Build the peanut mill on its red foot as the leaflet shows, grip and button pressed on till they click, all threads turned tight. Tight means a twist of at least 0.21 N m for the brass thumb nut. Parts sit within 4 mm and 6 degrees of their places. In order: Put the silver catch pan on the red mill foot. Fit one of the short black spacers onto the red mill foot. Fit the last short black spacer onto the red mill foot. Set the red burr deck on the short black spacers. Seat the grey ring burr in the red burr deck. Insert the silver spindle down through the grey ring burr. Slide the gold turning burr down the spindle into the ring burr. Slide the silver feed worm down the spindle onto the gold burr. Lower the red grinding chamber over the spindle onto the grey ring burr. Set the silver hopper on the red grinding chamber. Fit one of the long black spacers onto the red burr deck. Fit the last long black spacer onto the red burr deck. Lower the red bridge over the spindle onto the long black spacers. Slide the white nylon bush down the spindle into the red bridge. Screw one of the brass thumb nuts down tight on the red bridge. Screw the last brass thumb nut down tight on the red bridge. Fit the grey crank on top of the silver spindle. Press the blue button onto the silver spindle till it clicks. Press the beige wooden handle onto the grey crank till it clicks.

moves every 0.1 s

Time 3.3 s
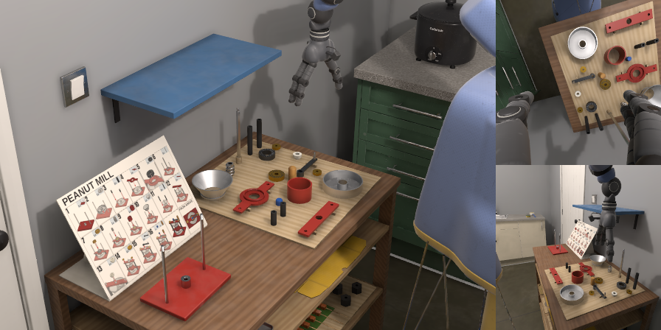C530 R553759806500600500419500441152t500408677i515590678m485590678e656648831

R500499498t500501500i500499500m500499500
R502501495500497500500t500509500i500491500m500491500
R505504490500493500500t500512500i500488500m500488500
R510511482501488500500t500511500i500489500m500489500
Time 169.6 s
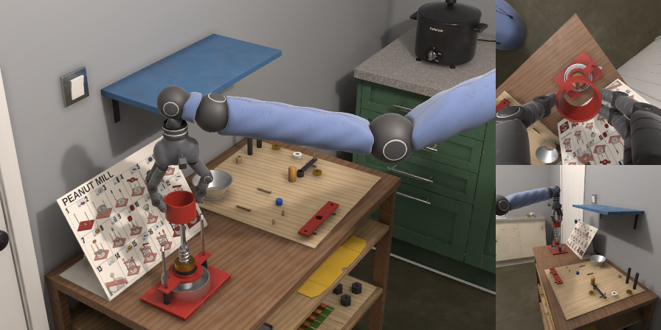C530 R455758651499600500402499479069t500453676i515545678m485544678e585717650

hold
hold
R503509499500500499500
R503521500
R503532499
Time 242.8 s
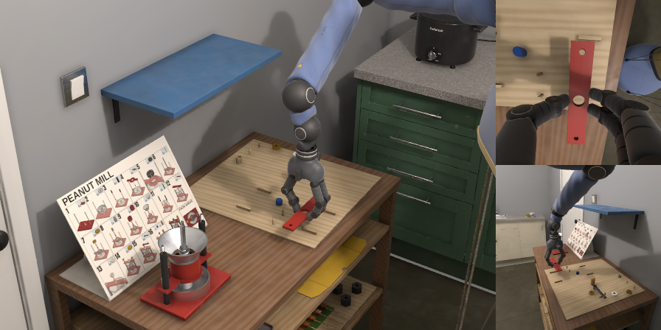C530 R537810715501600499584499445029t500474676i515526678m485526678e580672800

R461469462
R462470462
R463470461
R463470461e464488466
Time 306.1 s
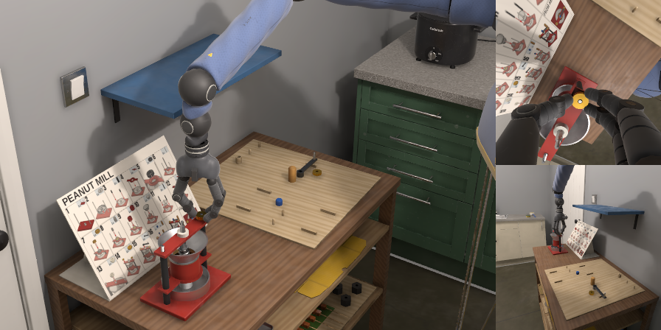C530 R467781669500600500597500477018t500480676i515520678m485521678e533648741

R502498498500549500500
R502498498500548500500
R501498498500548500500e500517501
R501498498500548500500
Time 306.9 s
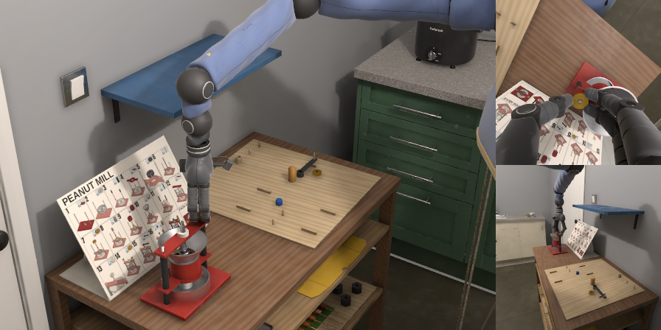C530 R467781669501600500485500401018t500479677i515520678m485521678e535661746

R501498497500548500500e501514499
R501498497500548501500
R501498498500548501500
R501498498500549500500
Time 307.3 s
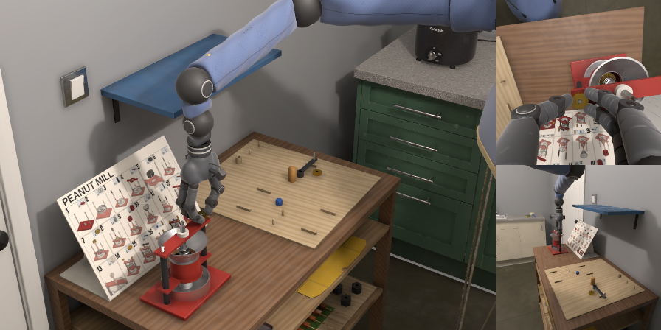C530 R468781669500600500423500437018t500479677i515520678m485520678e536668747

R501499498500549500500e500512497
R500498497500548500500
R501498497500548500500
R501498498500547500500
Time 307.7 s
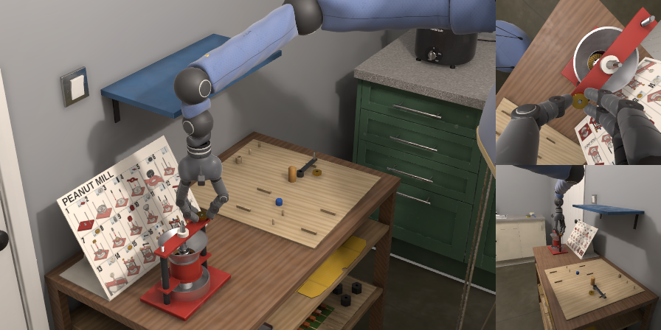C530 R468781668500600500400500506018t500479677i515519678m485521678e537673747

R500498498500533500500e500504498
R501498499500514500500e498495498
R501498499
R501498499500500501500
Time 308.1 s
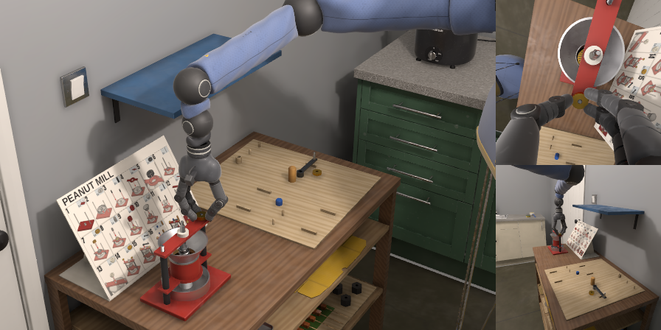C530 R468781668500600500406501535018t500479677i515519678m485521678e537673747

hold
R501498499500500500500
Rt500512496i500493498m500491497
Rt500505498i500497499m500496499e498497497
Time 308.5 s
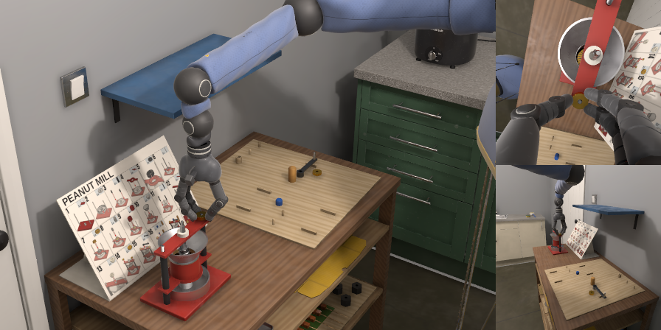C530 R468781668500600499406500535018t500479677i515519678m485521678e537673747

R501497499501499500500t500499500i500501500m500501500e497492496
R501497499501492500500t500498500i500502500m500502500e497492496
R501497499500483500500t500497500i500503500m500503500
R501496499500470500500t500497500i500504500m500504500
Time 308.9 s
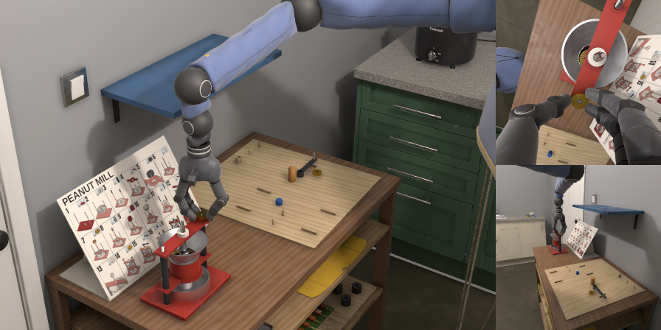C530 R468780668500600500403500523023t500476677i515522678m485523678e536669746

R501495500500459500500t500493500i500506500m500506500e499488500
R501496500500454500500t500495500m500504500e498486499
R501497500500453500500e497488497
R501498499500453500500
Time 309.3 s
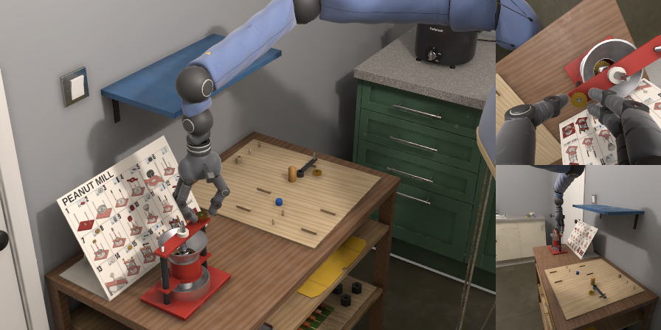C530 R468780669500600500410500457034t500471677i515527678m485528678e535664746

R501498500501452500500i500501500
R501499500500452500500e497486495
R500498500500453500500
R500498499500453501500
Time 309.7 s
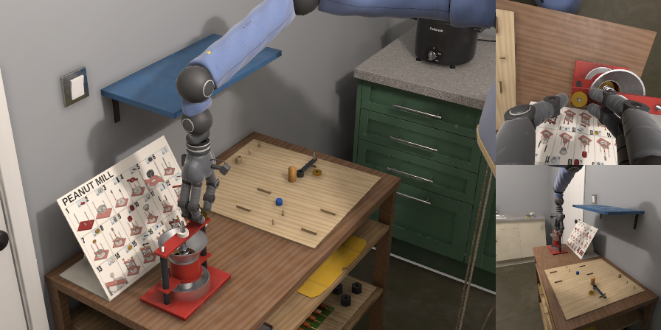C530 R467779669500600500461500408035t500470677i515528678m485528678e535657745

R501499499500452500500
R500498499500451500500e496487493
R500498499500451500500
R500498498500451501500
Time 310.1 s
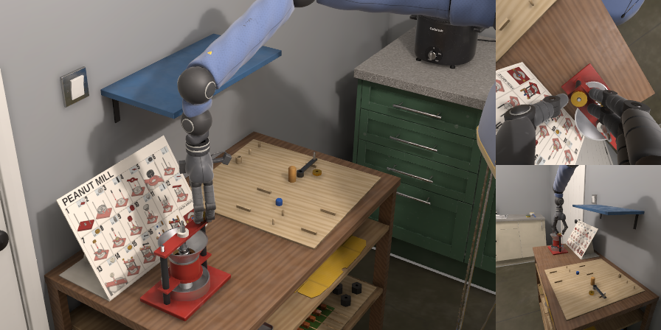C530 R467780669500600500534500406035t500470677i515528678m485528678e533651743

R500498498500451501500e497484490
R500498499501450500500
R501497498501450500500
R500497497500451500500e496484489
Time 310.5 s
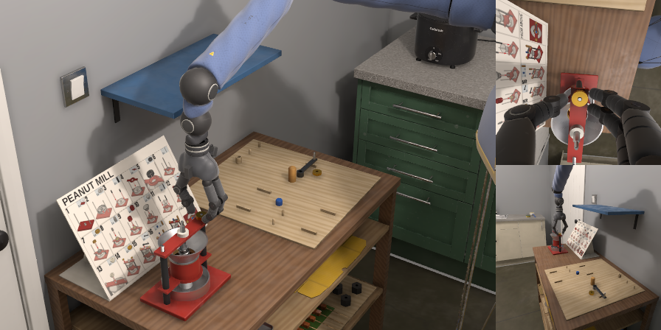C530 R466779669500600500589500455035t500470677i515528678m485528678e532643739

R501500499500451500500
R501498498500450500500
R502499498500449500500e497483487
R501498498500449501500
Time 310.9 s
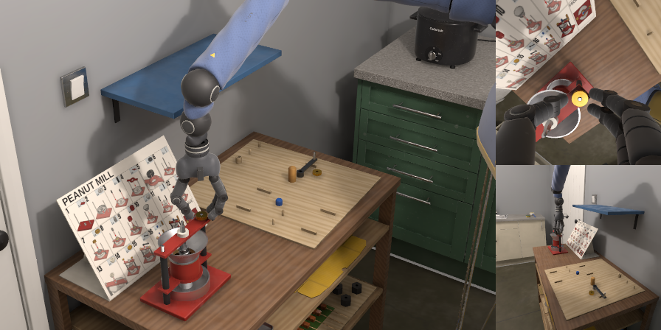C530 R467780668501600500598499520035t500470677i515528678m485528678e531635734

R501498498500449501500
R503498498500448500500
R502498498500448500500e497482481
R502498498500448500500
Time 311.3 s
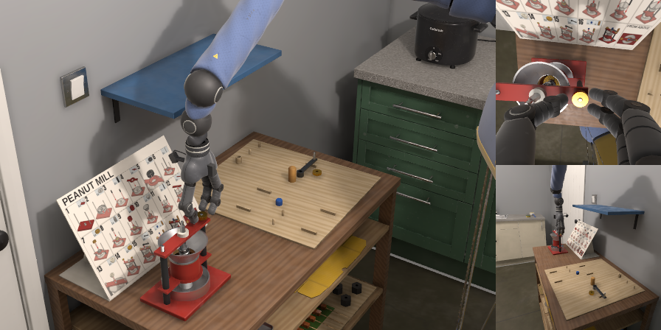C530 R467780668500600500546500589035t500470677i515528678m485528678e530626728

R502499498501448500500
R503500499500448501500
R503501500500449500500
R502500500500451500500
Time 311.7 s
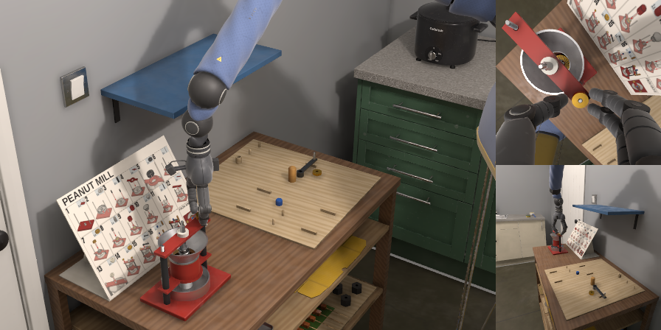C530 R468780668500600500469500595035t500470677i515528678m485528678e530618720

R502500499500454500500e498498490
R502500499500469500500
R501500500500488500500e498508501
hold
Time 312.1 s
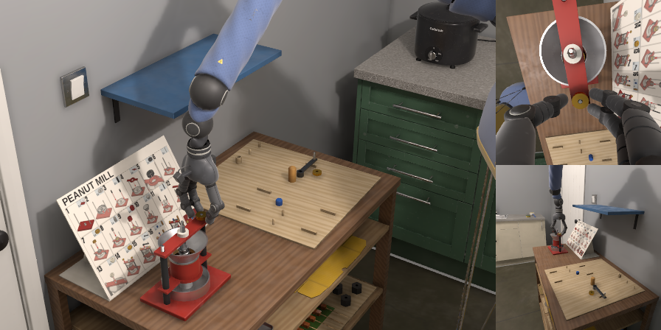C530 R468781668500600500429500571035t500470677i515528678m485528678e530616717

hold
Rt500503500i500498500m500497500
R502498498500503500500t500506500i500495500m500494500e499510506
R502498499500504500500e499514510
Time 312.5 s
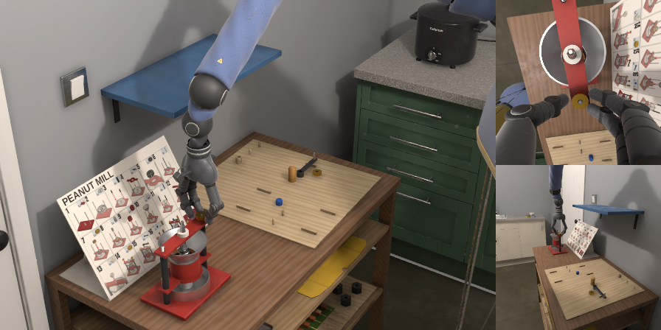C530 R468781668501600500431500572030t500473677i515526678m485525678e530617719

R501499499500506501500t500506500i500495500m500494500e499515510
R501499499500511501500t500506500i500495500m500499500e499518512
R501499499500518500500t500506500i500495500
R500498498500529500500t500501499i500499500m500498499
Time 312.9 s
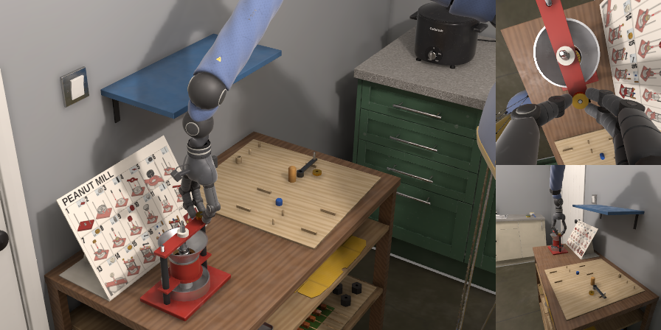C530 R468781668500600500444500583021t500478677i515521678m485523679e530622725

R500499498500540500500t500506498i500497499m500493498
R500499499500548500500t500511495i500493497m500489496
R500498499500552500500t500514494i500490496m500486495
R500499499500552500500m500487496
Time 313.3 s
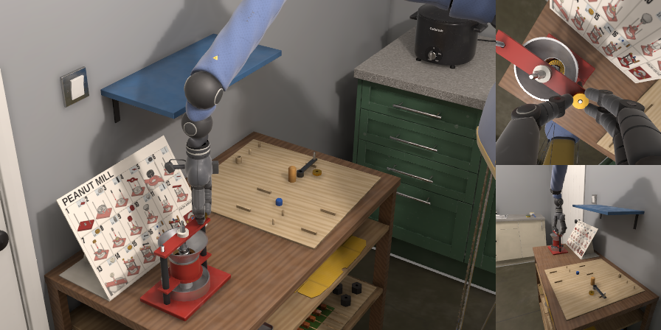C530 R467781668500600500510500599019t500480676i515520678m485522678e531631731

R501498499500551500500
R501498499500550500500t500513495
R501498499500550500500e501521508
R501498499500551500500
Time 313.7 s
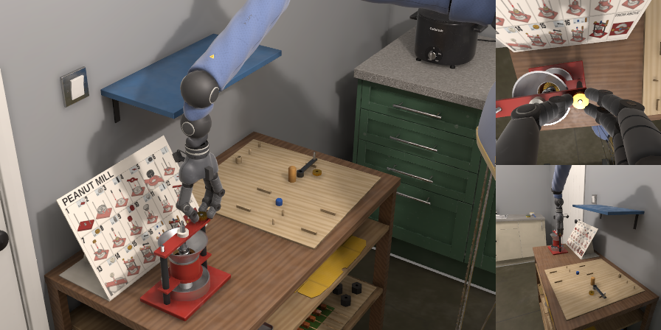C530 R467781668500600500577500564018t500480676i515520677m485521678e532640737

R501498499500551500500
R502498499500550500500e501520508
R502498499500550500500
R502499499500550500500
